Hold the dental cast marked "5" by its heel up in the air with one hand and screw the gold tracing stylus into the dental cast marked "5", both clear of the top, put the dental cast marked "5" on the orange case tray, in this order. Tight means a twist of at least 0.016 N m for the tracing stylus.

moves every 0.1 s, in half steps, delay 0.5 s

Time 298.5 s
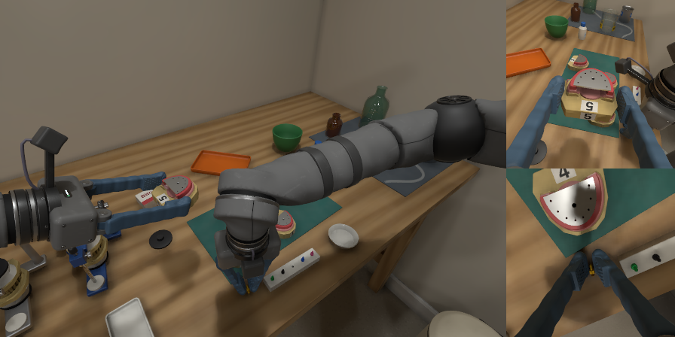C538 R496622318498600507597500526006e576546341 L466572332568539562567500426067e429526211

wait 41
R502504500502500500500
R502500498
R504496497
R504494497502500500500
R502490500
R500488502
hold
hold
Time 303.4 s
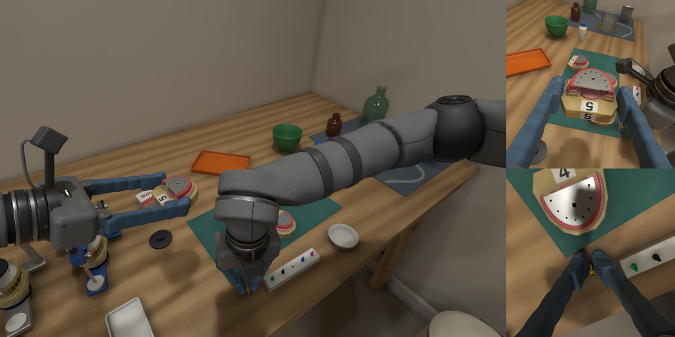C538 R497622318498600508597500525006e576546341 L466572332568539562567500426067e429526211

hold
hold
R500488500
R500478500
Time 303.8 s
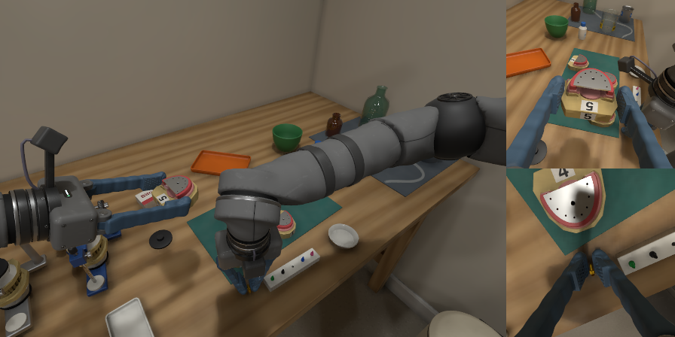C538 R497621317498600508597500526006e576545341 L466572332568539562567500426067e429526211

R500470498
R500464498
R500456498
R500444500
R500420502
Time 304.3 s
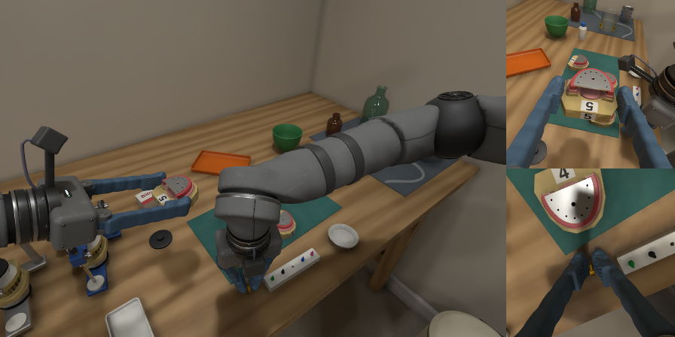C538 R497620318498600508597499526006e575545342 L466572332568539562567500426067e429526211

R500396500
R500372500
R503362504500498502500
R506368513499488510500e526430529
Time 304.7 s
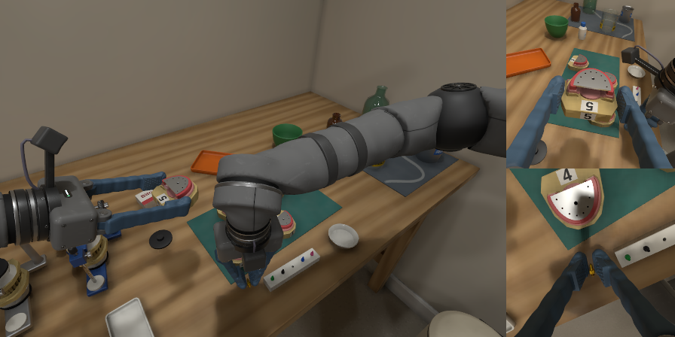C538 R497615317498600508597500526006e575541343 L466572332568539562567500426067e429526211

R512384525501478520500
R518418538500468530500
R519448546501462538500
R521472549502460542500
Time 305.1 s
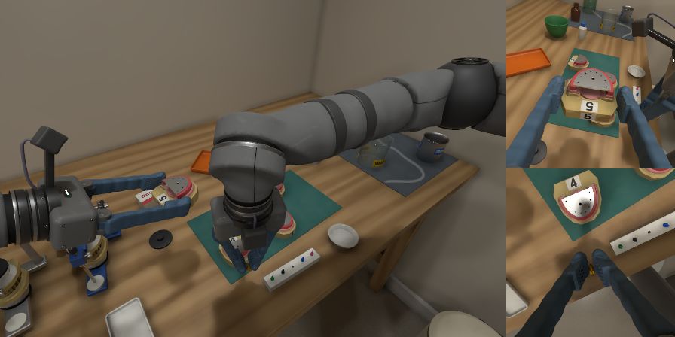C538 R497600318498600508597500525006e575532345 L466572332568539562567500426067e429526211

R521482549502458542500
R521486549502458544500
R521488549502458544500 L502500502
R521488549507458546500 L518502512
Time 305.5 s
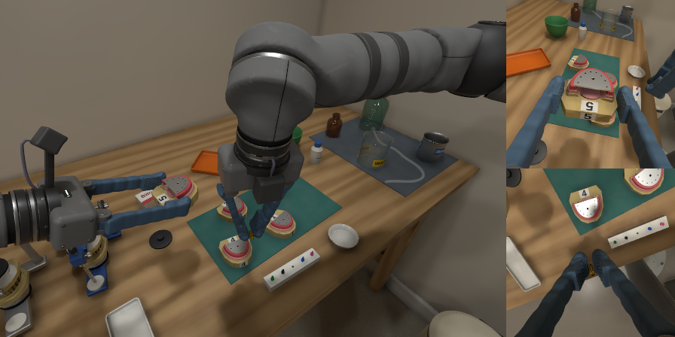C538 R498581321488599508594508534006e581522351 L466572332568539562567500426067e429526211

R522488551509460545500 L536506525
R524488551513462547500 L565512543
R524486551517466548500 L589518558
R524486551519468548500 L607522571
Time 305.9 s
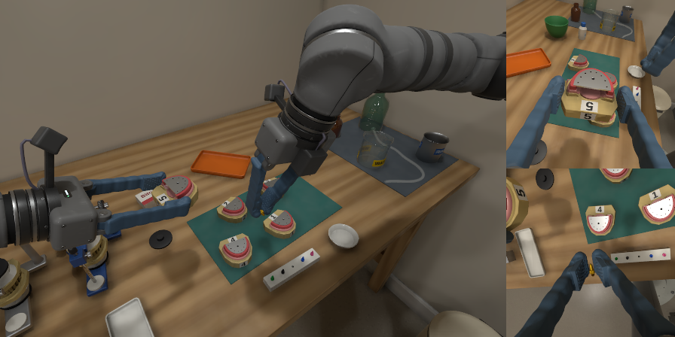C538 R501577328465593504579528554006e600529359 L466572332568539562567500426067e429526211

R523486549519468550500 L616520578
R522486551519468550500 L619520580
R524484551519468550500 L621520582
R524484551521472549500 L621522582
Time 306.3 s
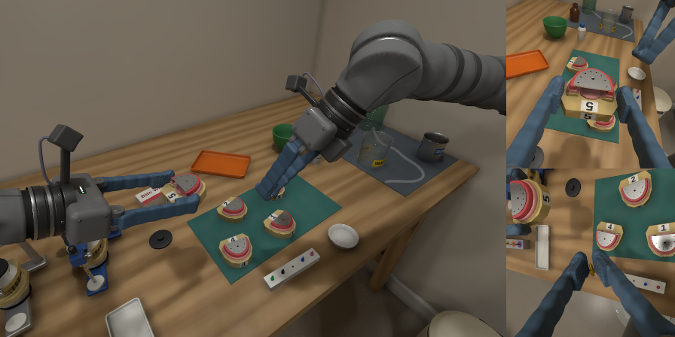C538 R505575336443582497556542571006e620539362 L470573335568539562567500426067e429529213

R526484551524474551500 L621522582
R526484553526478553500 L616520578
R526484555528482553500 L609520571e523526606
R524484555528486555500 L589516558e521516588
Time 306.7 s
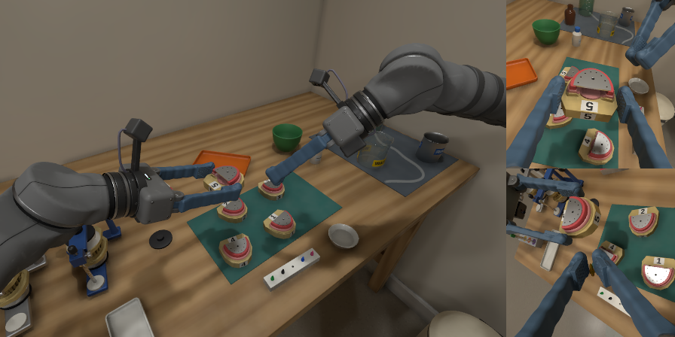C538 R508573343426567493534545583006e638550360 L485577345568539562567500426067e429540224

R524484555530488554500 L567512543e518510566
R526486553530490554500 L538506525e512506541
R526486553530490554500 L520504513e507504519
R525486549528490553500
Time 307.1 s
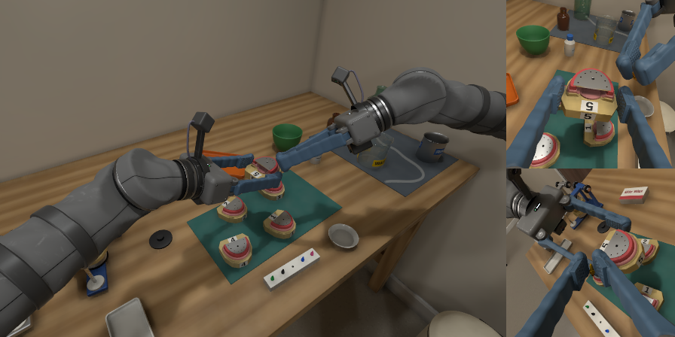C538 R512571351413547487508540591006e652557354 L505580358568539562567500426067e432549241

R525488545525492549500 L502500502
R519504534520494538500
R513522522514496526500
R506536511508498515500
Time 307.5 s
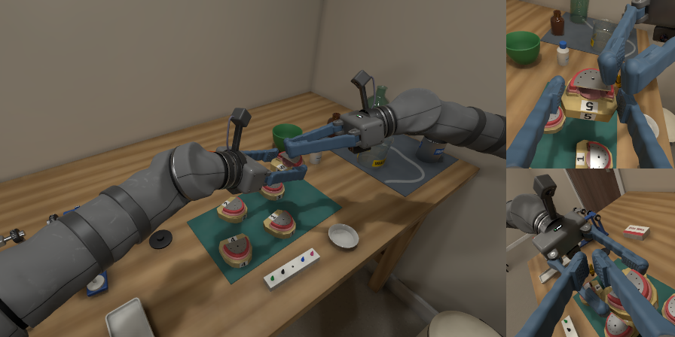C538 R516568359404523484490525596006e658568346 L519583367568539562567500426067e435552253

R503538506
R500530500
hold
hold
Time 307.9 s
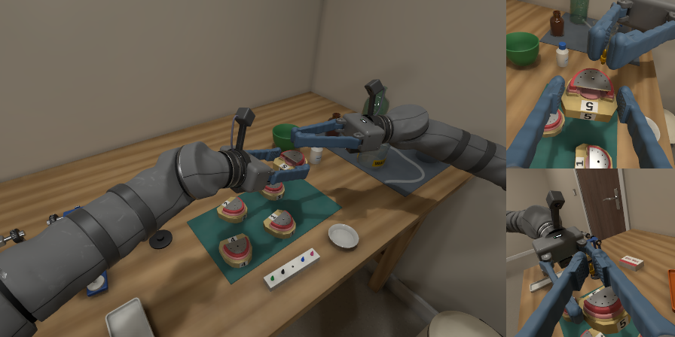C538 R520566368402497480480505598006e654581337 L520583368568539562567500426066e435552254

hold
hold
R498502500
R498504500
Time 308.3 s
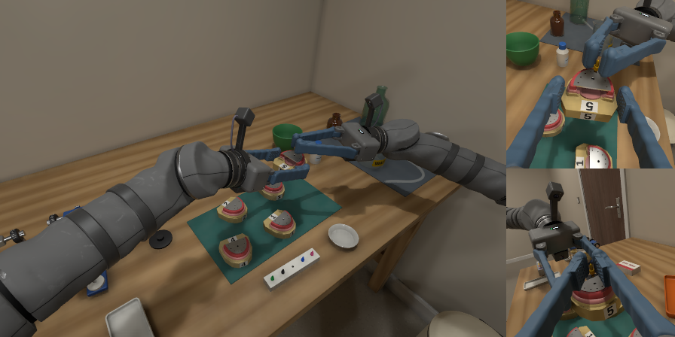C538 R521572369403492479479501598006e651585334 L520583368568539562567500426066e435552254

R498506502
R498508502
hold
R500504500
hold
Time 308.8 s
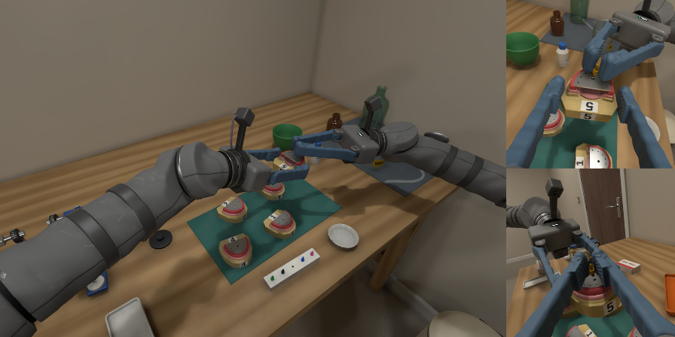C538 R521573369403492479479500598006e651585333 L520583368568539562567500426066e435552254

hold
hold
hold
hold
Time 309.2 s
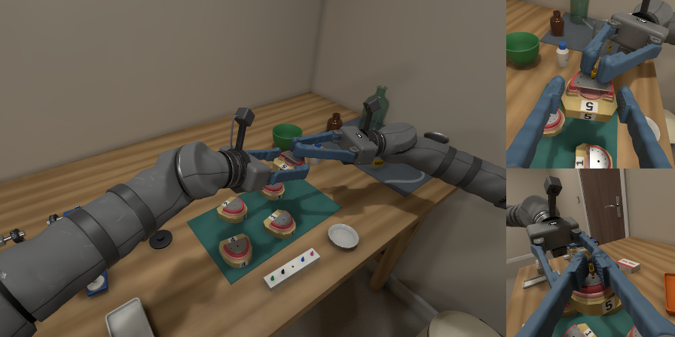C538 R520574369403492479479500598006e651586333 L520583368568539562567500426066e435552254

hold
hold
hold
R502500500
hold
R502502500
hold
hold
R500502500
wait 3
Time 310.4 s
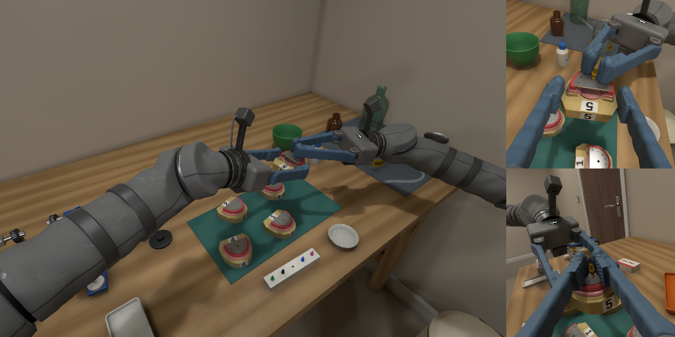C538 R521574369403492479479500598006e651586333 L520583368568539562567500426066e435552254

R500502500500500500507
hold
hold
hold
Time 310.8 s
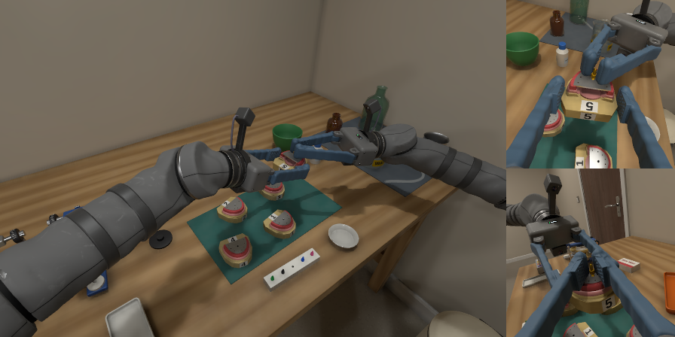C538 R521574369403492479479500598006e651586333 L520583368568539562567500426066e435552254

R502500500
hold
hold
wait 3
R502498500
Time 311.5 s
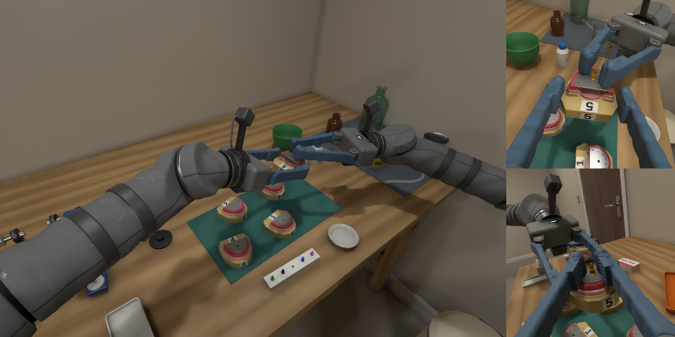C538 R521575369403492479479500598013e651586333 L520583368568539562567500426066e435552254

R508494501
R515486504
R523478505
R525474506501500496500
R523476505501500490500
R514482502501500480500
R504492499502502469500
R498496498503502461500
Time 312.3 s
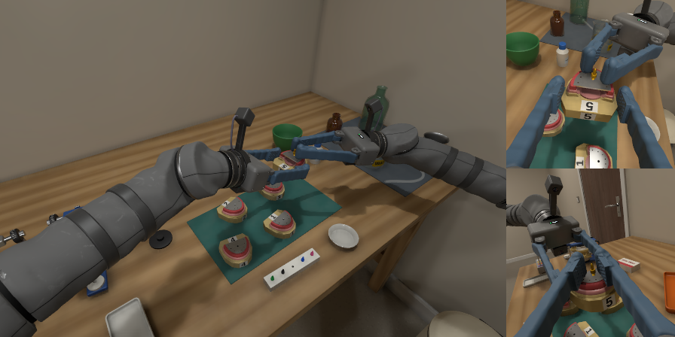C538 R522574369403492479479500598013e652586333 L520583368568539562567500426066e435552254

R496500499502504455500
R494500501503504451500
R496502501503504449500
R496502501503504449500
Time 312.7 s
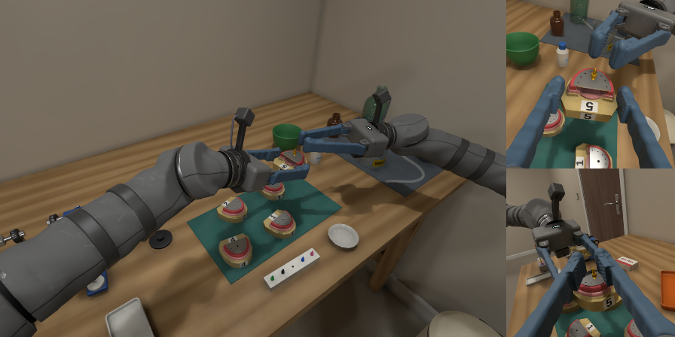C538 R525570370402496479479501598013e656582335 L520583368568539562567500426066e435552254

R496502501503504449500
R496500501503504449500
R496500501503504449500
R496500501503504449500
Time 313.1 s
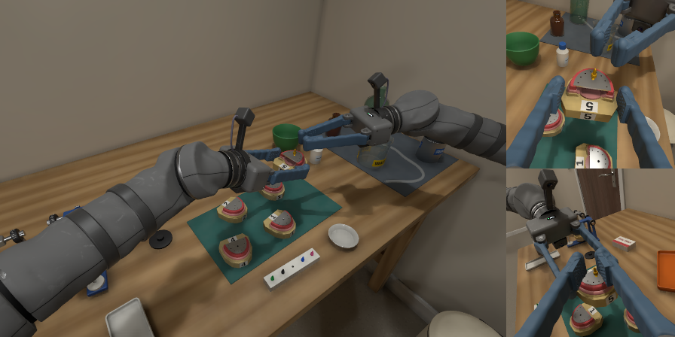C538 R524570370404518480481505598013e661569344 L520583368568539562567500426066e435552254

R498500500502506447500
R496500501505506449500
R498500500507508449500
R498500500507508449500
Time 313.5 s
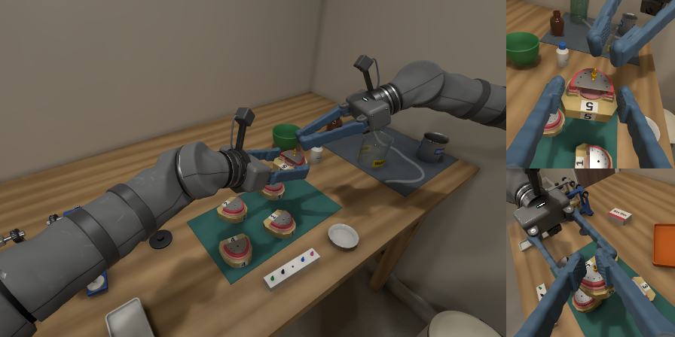C538 R524570369412544482484508598013e659554353 L520583368568539562567500426066e435552254

R498498500507510449500
R498496500507510450500
R498496500509510450500
R498496500509508450500
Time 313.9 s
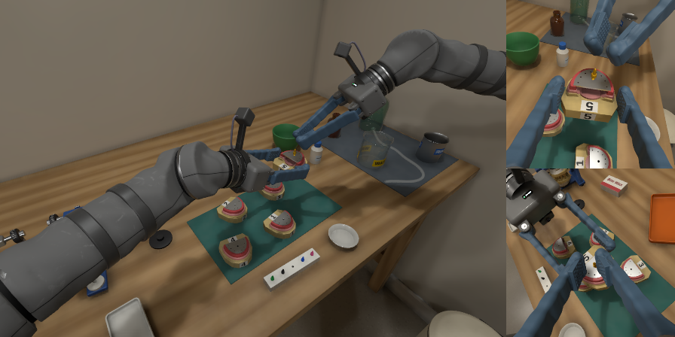C538 R523570369427566485489511599013e651540360 L520583368568539562567500426066e435552254

R498496500509508448500
R498496500507510450500
R498496500507510450500
R500496498507510452500
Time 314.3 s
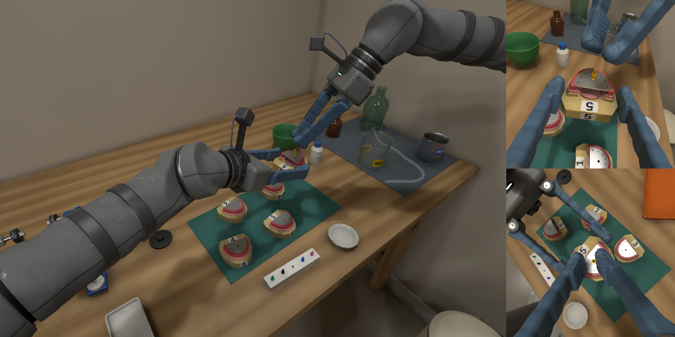C538 R522570369444582490496510599013e639526365 L520583368568539562567500426066e435552254

R500496498508508454500
R500502498507506463500
R500514500505504475500
R500520500
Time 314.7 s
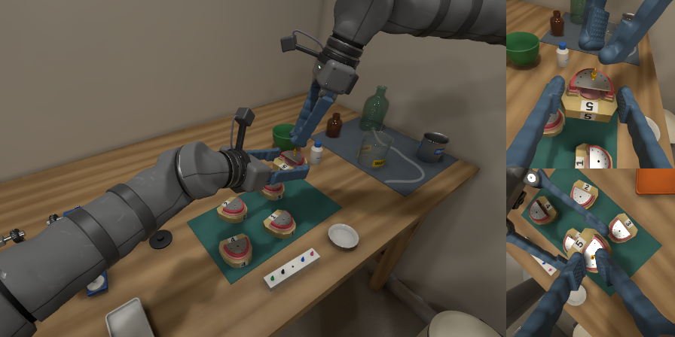C538 R522570369471596496504506600013e624513365 L520583368568539562567500426066e435552254

hold
R500510500
hold
hold
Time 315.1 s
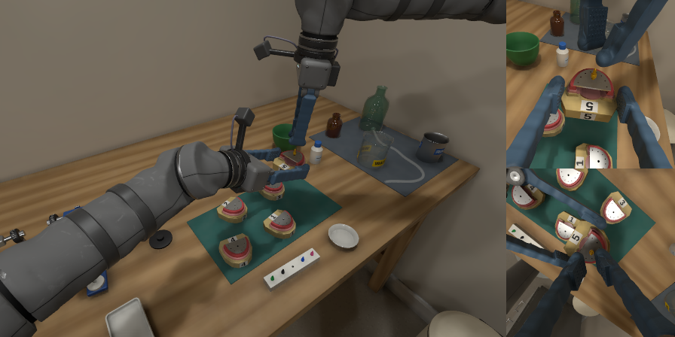C538 R522570369495600500509501600013e608503361 L520583368568539562567500426066e435552254

hold
hold
R500512500
R498522502
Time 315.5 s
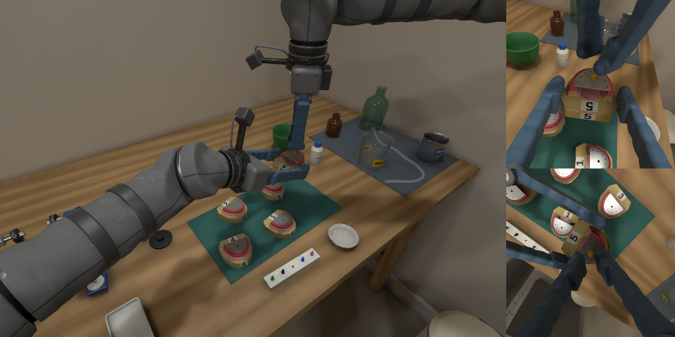C538 R522572369501600501510499599013e605503360 L520583368568539562567500426066e435552254

R498530502
R498528502
hold
R500510500
hold
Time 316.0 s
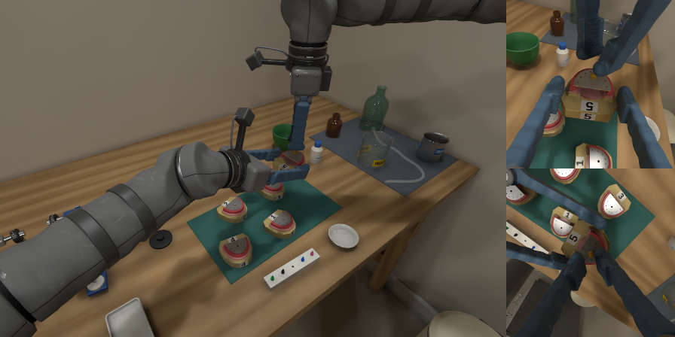C538 R522572369500600501510499599013e605503360 L520583368568539562567500426066e435552254

hold
hold
hold
R500502500
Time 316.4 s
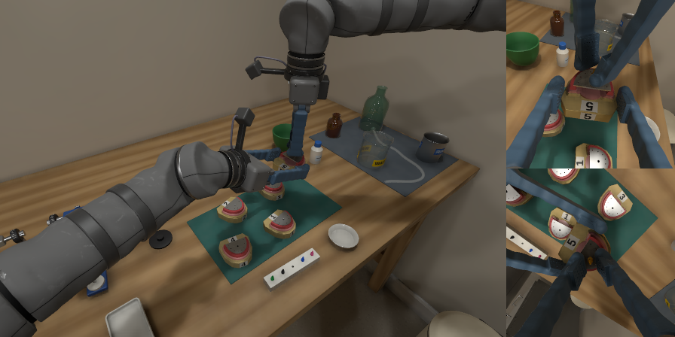C538 R522576370501600501510499599013e604506360 L520583368568539562567500426066e435552254

hold
hold
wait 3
R500498500
hold
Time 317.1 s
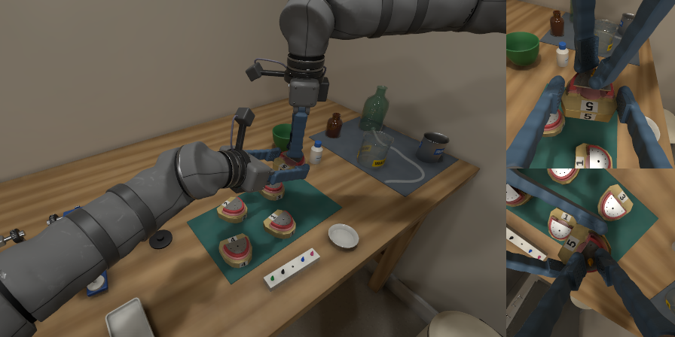C538 R522577370500600501510499599013e604506360 L520583368568539562567500426066e435552254

hold
hold
R500500500500500500487
hold
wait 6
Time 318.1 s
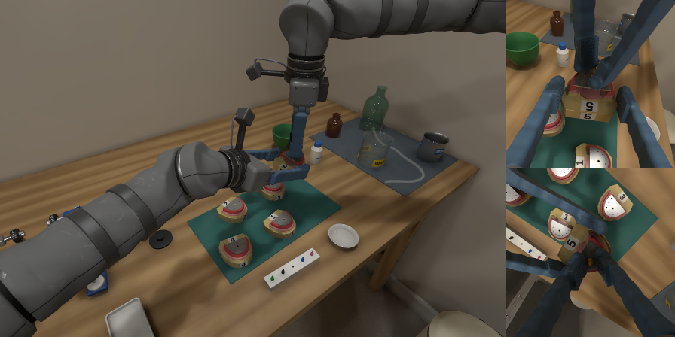C538 R522577370500600501510499599008e604506360 L520583368568539562567500426066e435552254

R500500500500526502500
R500500500500554502500
R500500500500588502500e503520504
R498500500500610500500e500524502
R498500500500626500500
R500500500500634500500
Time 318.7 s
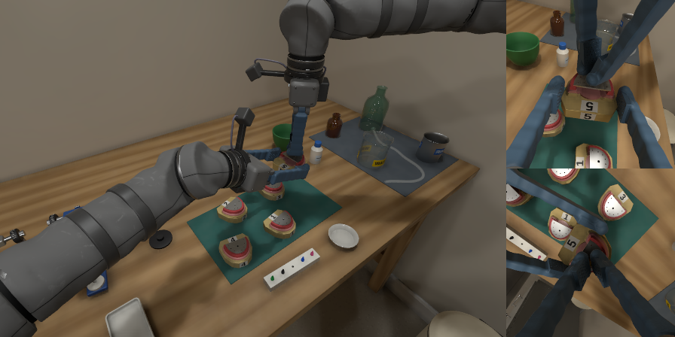C538 R522577369501600501510499599002e604506360 L520583368568539562567500426066e435552254

R500500500500636502500
R500500500500636502500
R500500500500638502500
R500500500500638500500
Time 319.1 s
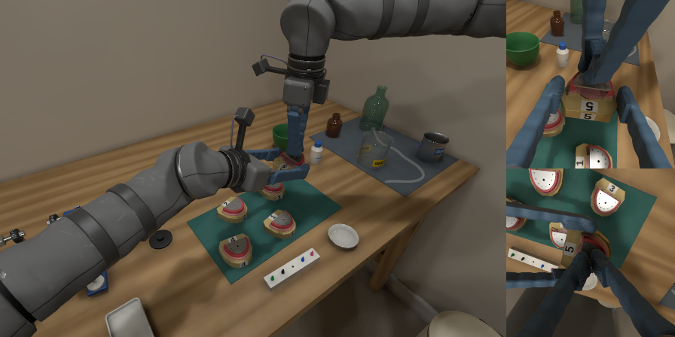C538 R522577369500600501547499588002e605508361 L520583368568539562567500426066e435552254

R500500500500638500500e498532500
R498500500500638500500
R498500500500638502500
R498500500500638502500
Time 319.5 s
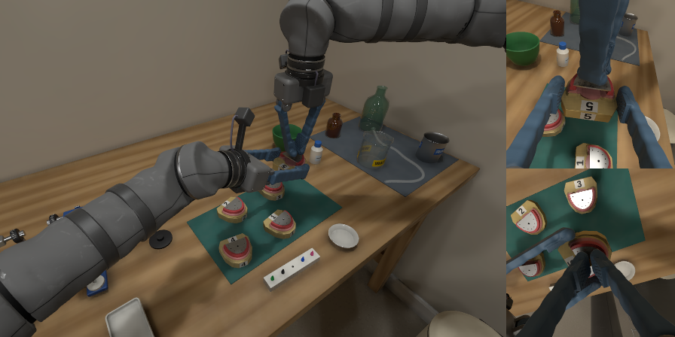C538 R522577369500600501590500543002e605512361 L520583368568539562567500426066e435552254

R500500500500636502500
R500500500500636500500
R500500500500638500500
R500500500500636500500e493538495
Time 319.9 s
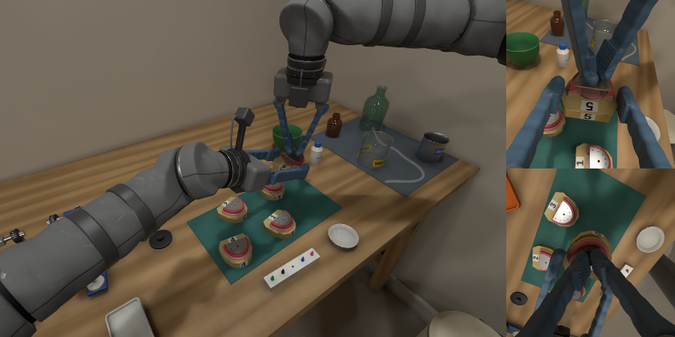C538 R522577369500600501592500461002e605516361 L520583368568539562567500426066e435552254

R500500500500622502500
R498500500500600502500
R498500500500566502500
R498500500500536500500
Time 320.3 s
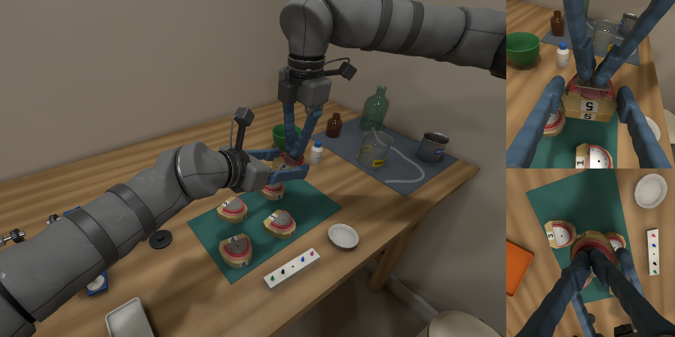C538 R522577370500600501541501409002e604521361 L520583368568539562568500426066e435552254

hold
hold
hold
hold
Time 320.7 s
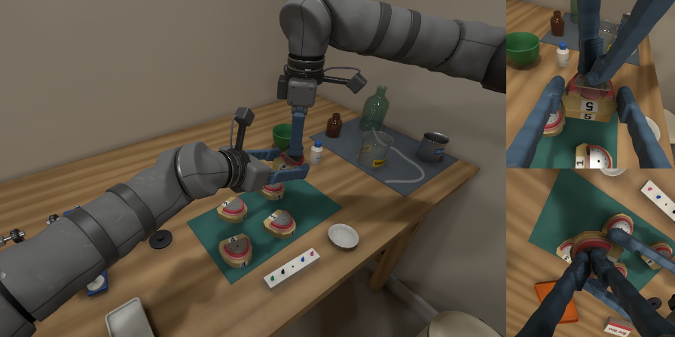C538 R522577369500600501480501402002e604527361 L520583368568539562567500426066e435552254

R500500500500498500510
R500500500500498500506
hold
hold
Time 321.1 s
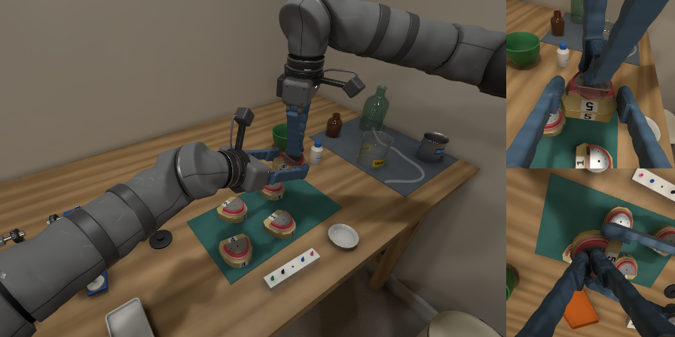C538 R522577369500600501459501409002e603528360 L520583368568539562568500426066e435552254

R500500498500496500500
R500500498500474500500
R500500500500446500500
R500500500500412500500
R500500500500388500500
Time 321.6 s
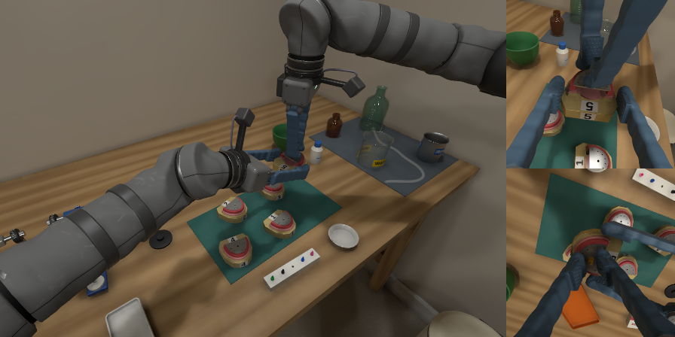C538 R522577370500600501459501409013e603528360 L520583368568539562567500426066e435552254

R500498500500372500500
R500500500500364500500
R500498500500360500500
R500500500500360498500
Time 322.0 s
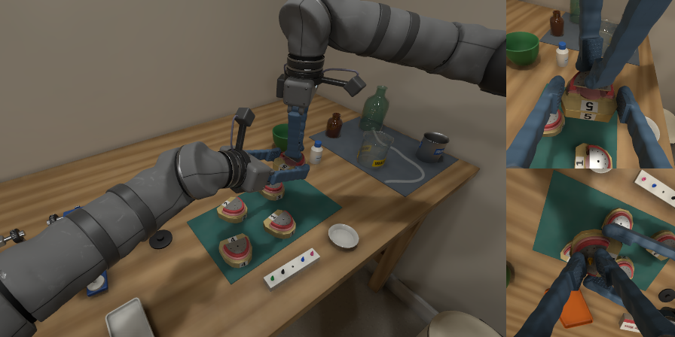C538 R522577369500600501465501406012e603527360 L520583368568539562567500426066e435552254

R500500500500360498500
R500500500500360498500e502474500
R500500500498360500500
R500498500498360500500
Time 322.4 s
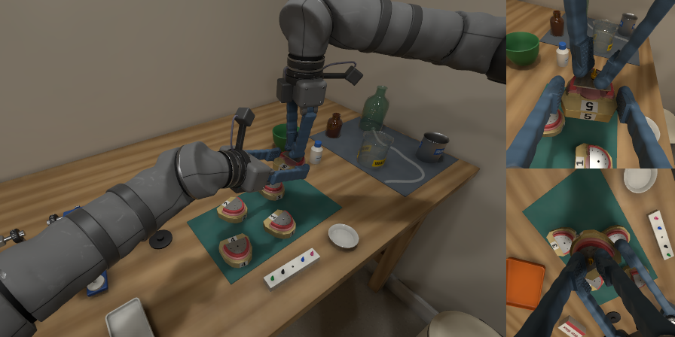C538 R522577369500600501533501406012e604522361 L520583368568539562567500426066e435552254

R500500500500360500500
R500500500500360500500
R500500500500360500500
R500500500500360500500
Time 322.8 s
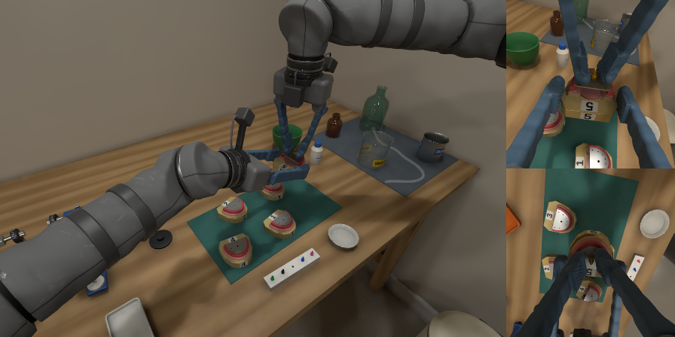C538 R522577369500600501585500447012e604516361 L520583368568539562567500426066e435552254

R500498500500360500500
R500500500500360500500
R500498502500360500500e500482498
R500500500500362498500e498484498
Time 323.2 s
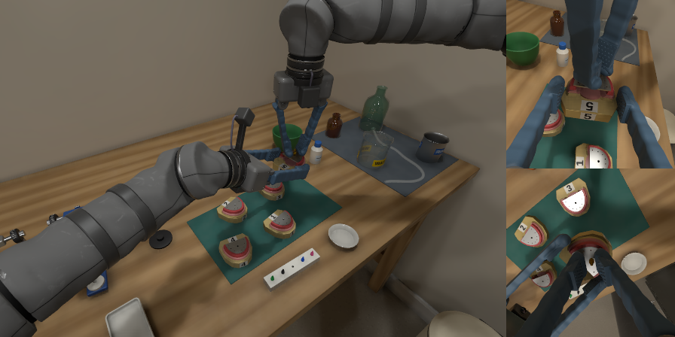C538 R522577369500600501595500530012e605512361 L520583368568539562567500426066e435552254

R500500500500376498500
R500500500500396500500
R500500500500432500500
hold
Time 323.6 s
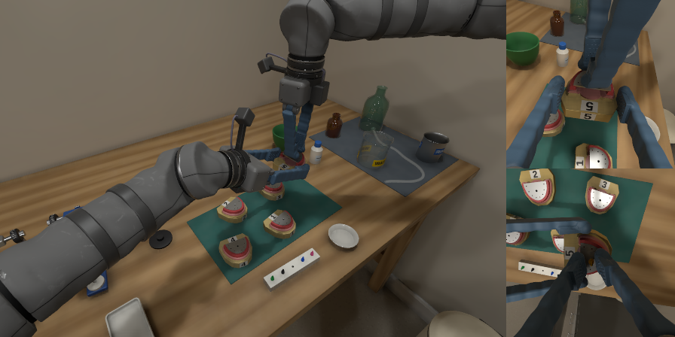C538 R522577369500600501548499588012e605508361 L520583368568539562567500426066e435552254

hold
hold
R500500500500498500500
hold
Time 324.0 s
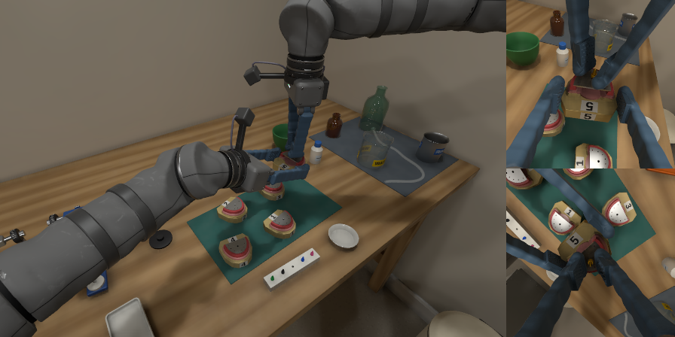C538 R522577369500600501481499598012e604505360 L520583368568539562567500426066e435552254

hold
R500498500500500500488
hold
hold
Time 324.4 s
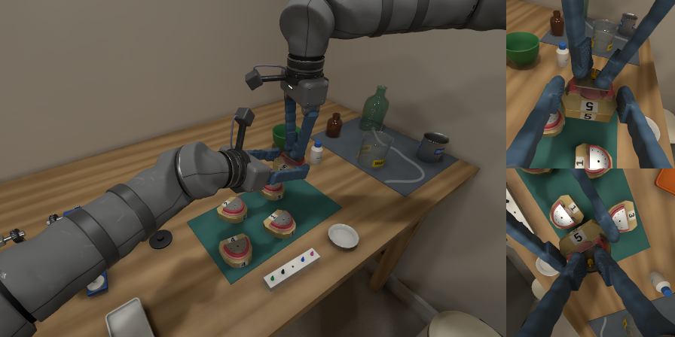C538 R522577369500600501466499594012e604505360 L520583368568539562567500426066e435552254

R500500500
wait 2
R500500500500504500500
R500500500500526500500
R500500500500554500500
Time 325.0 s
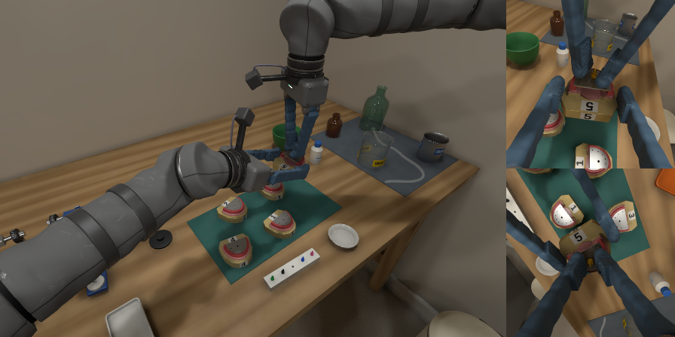C538 R522577369500600501465499594012e604504360 L520583368568539562567500426066e435552254

R500500500500586500500
R500500500500612500500
R500500500500628502500
R500500500500636502500
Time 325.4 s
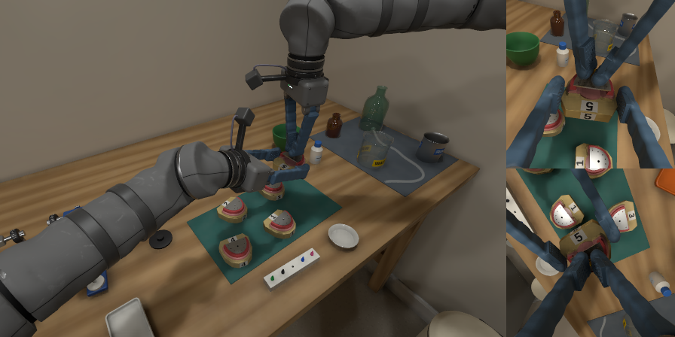C538 R522577369500600501466499594002e604504360 L520583368568539562567500426066e435552254

R500500500500640502500e503528504
R500500500500640500500e501530504
R500500500500642500500
R500500500500640500500
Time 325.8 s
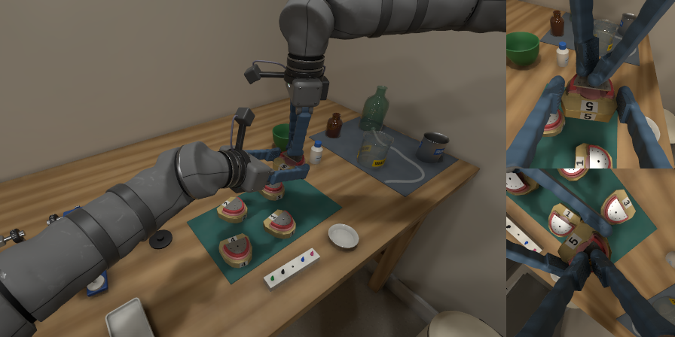C538 R522577369500600501495499600002e604506360 L520583368568539562567500426066e435552254

R500502500500640502500
R500500500500640502500
R500500500500642502500
R500500500500642500500
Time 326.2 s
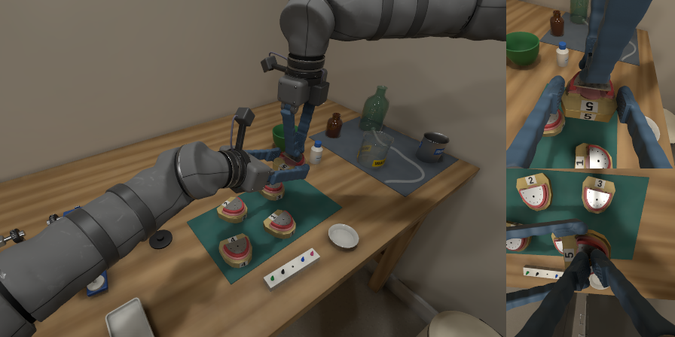C538 R522577370500600501571500571002e605510361 L520583368568539562567500426066e435552254

R498500498500640500500
R498500498500640500500e496536499
R498500500500640502500
R500502500500640502500
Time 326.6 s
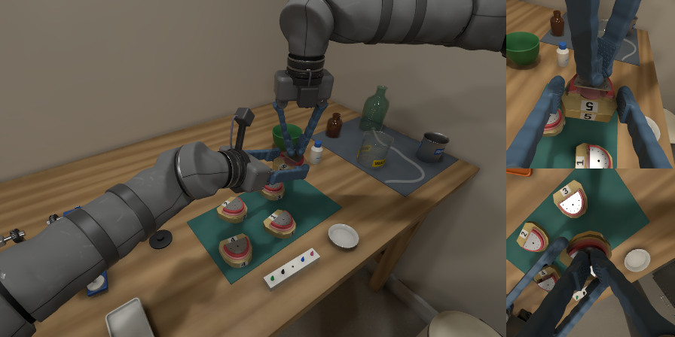C538 R522577370500600501599500511002e605514361 L520583368568539562567500426066e435552254

R500500500500640502500
R500500500500638502500
R498500500500624502500
R498500500500604500500
